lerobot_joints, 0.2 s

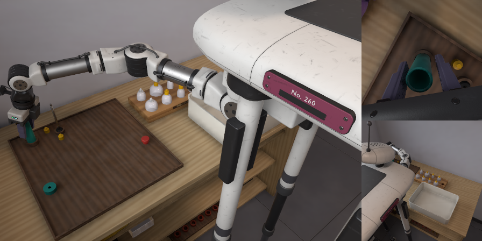R joints -15 94 -97 57 91 -74 27, 766 492 832, 17 17 -97, 71 -70 0, 42. Torso joints 566. Base. Camera -169 538 1528, 60 -47 -64, -61 -79 1
{"j1.pos": -14.5, "j2.pos": 94.1, "j3.pos": -97.2, "j4.pos": 57.3, "j5.pos": 90.8, "j6.pos": -73.6, "j7.pos": 27.3, "grip.pos": 38, "t1.pos": 566.1, "forward.pos": 0.0, "left.pos": 0.0, "turn_left.pos": 0.0}

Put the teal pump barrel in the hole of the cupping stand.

{"j1.pos": -14.9, "j2.pos": 94.0, "j3.pos": -97.0, "j4.pos": 56.5, "j5.pos": 91.1, "j6.pos": -74.2, "j7.pos": 26.3, "grip.pos": 17, "t1.pos": 566.1, "forward.pos": -0.1, "left.pos": -0.1, "turn_left.pos": 0.0}
